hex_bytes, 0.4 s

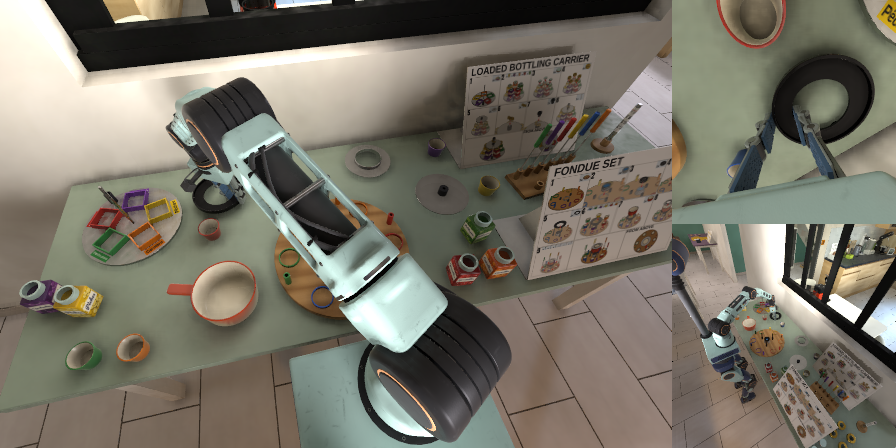R -303 723 596, 6 98 16, -95 1 32, 32. Base. Camera 750, 0 83 56, 100 0 0

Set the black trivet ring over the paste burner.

7F98027CE8087FB7FEFF6800800800
